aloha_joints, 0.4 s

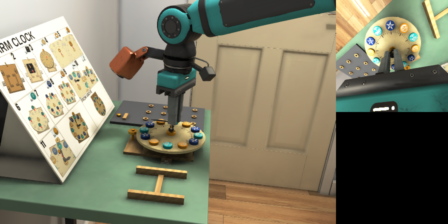R joints 29 3 107 0 70 -2, 593 -297 80, 0 0 -100, 46 89 0, 11. Camera 602 520 439, 1 -92 -39, -100 -3 6
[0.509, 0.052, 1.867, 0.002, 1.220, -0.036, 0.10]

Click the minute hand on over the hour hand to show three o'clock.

[0.508, 0.056, 1.874, 0.003, 1.209, -0.036, 0.06]
